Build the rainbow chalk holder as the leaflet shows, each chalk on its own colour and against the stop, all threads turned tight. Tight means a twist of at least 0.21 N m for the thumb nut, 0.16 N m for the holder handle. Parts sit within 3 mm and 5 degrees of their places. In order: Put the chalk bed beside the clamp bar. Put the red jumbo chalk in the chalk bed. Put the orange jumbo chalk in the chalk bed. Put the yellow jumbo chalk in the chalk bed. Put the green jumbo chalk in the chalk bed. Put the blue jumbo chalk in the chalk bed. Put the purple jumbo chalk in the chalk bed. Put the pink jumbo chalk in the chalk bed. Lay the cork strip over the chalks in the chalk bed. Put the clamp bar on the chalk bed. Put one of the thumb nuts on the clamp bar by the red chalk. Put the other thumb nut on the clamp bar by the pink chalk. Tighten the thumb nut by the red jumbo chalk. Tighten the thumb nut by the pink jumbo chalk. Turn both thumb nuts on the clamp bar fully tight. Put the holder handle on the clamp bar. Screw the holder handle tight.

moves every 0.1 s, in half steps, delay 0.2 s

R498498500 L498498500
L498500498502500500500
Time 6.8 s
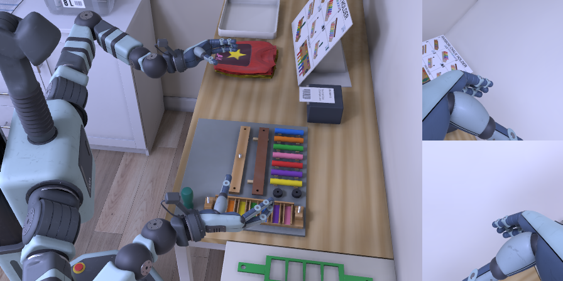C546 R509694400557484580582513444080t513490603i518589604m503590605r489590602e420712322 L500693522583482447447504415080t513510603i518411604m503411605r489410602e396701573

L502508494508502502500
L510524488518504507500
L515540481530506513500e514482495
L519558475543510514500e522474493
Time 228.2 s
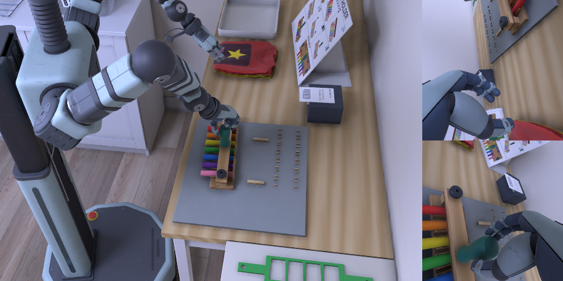C546 R498753507499600500574500568038t512514604i520564605m504565605r492535549e463651445 L494745592543585530443500582036t513485604i520436605m505436605r492466556e418649613

R498498498502398500500r500500503
R498498498500396500500r500500502
R498498498500396500500
R496500498500398502500
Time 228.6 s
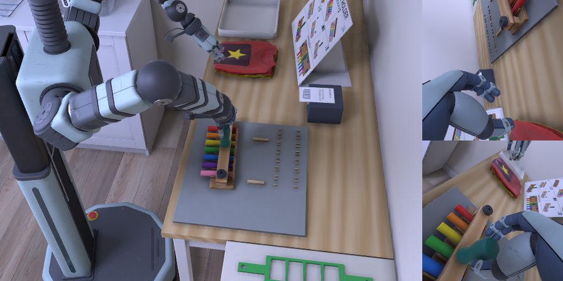C546 R498753507500600500507500600038t513513604i520564605m505565605r492534554e466657443 L494745592543585530443500582036t513485604i520436605m505436605r492466556e418649613

R496500498500398502500
R496498498500398500500
R496498496500398500500
R496498498500400500500
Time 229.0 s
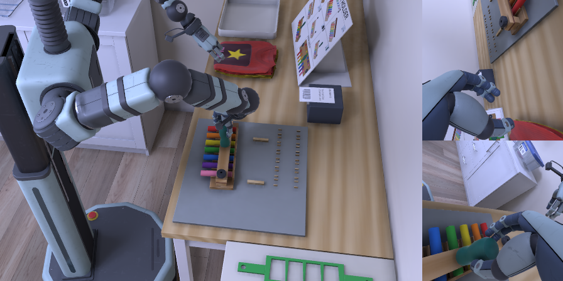C546 R498753507499600500435499576038t513513604i520564605m505565605r492534555e470664457 L494745592543585530443500582036t513485604i520436605m505436605r492466556e418649613

R496500496500400500500
R498500496498400500500
R498498496498400500500
R498498496500418500500e482516561
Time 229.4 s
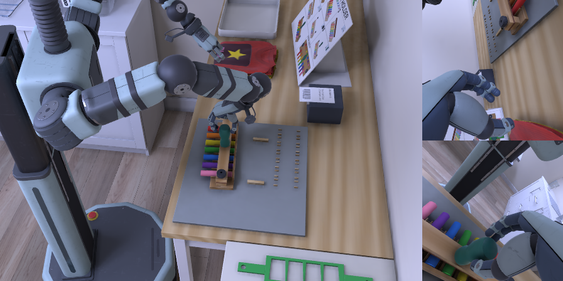C546 R498753507499600501400499510038t513513604i520564605m505565605r492534555e470673473 L494745592543585530443500582036t513485604i520436605m505436605r492466556e418649613

R498498496500458500500
hold
hold
hold
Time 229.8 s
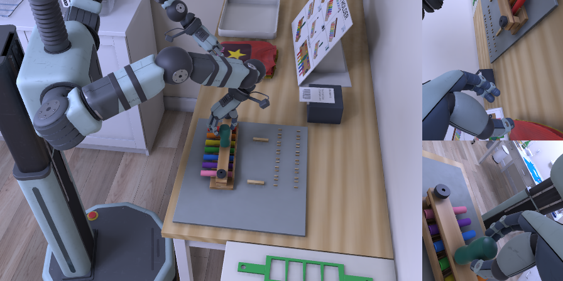C546 R498753507499600500407499463038t513513604i520564605m505565605r492534555e468674482 L493745592544585530443500582036t513485604i520436605m505436605r492466556e418649613

hold
R498498500500506500500t500502500i500499500m500498500
R500498500500510498500t500505500i500495500m500495500
R502500498500512498500t500508500i500492500m500492500
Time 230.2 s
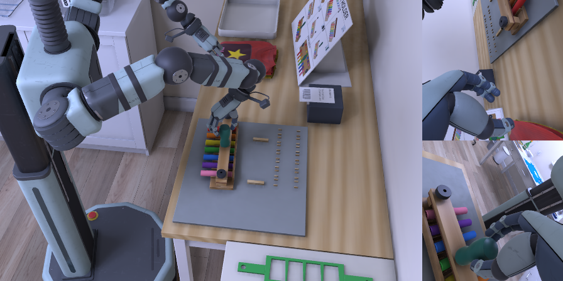C546 R498753507499600500407499464038t513514604i520564605m505565605r492534555e468674481 L494745592543585530443500582036t513485604i520436605m505436605r492466556e418649613

R500500498500520500500t500510500i500495500m500495500
R496500498502550500500t500500499i500499500m500499500
R496502498502582500500t501506498i499496499m500496498r500500499
R496500498500598500500t502514496i499493498m499493497r500500498
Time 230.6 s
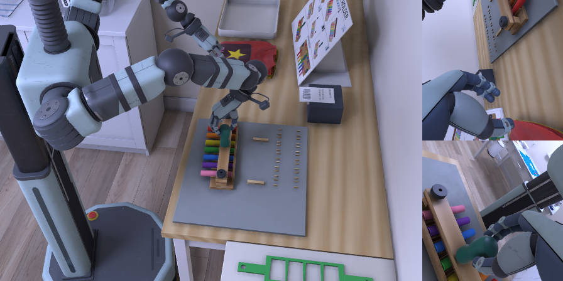C546 R498753507500600500402500478029t512518605i521560606m506560606r492534555e469674477 L494745592544585530443500582036t513485604i520436605m505436605r492466556e418649613

R496498498500600500500t503519496i499491498m499491497r500500497
R496498498502600500500t503518496
R496498498502600500500i498491498r500500498
R496498500500600500500t503518495r500500498
